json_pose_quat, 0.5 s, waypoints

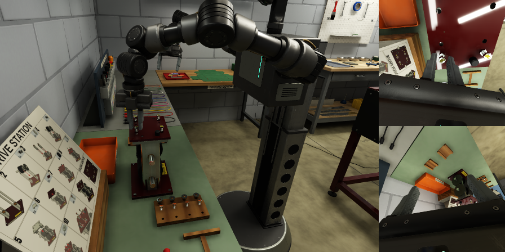R 455 -333 1122, 25 40 -88, -85 53 0, 100. L 655 204 1039, 0 0 -100, -95 31 0, 22. Camera 667 950 1394, -24 -87 -43, -97 24 4
{"right": {"position": [0.455, -0.333, 1.122], "rotation": [0.213, -0.468, 0.849, 0.118], "gripper": 0.100}, "left": {"position": [0.655, 0.204, 1.039], "rotation": [0.002, -0.588, 0.809, 0.001], "gripper": 0.022}}

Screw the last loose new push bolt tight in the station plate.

{"left": {"position": [0.654, 0.204, 1.041], "rotation": [0.000, -0.920, 0.391, 0.000]}}
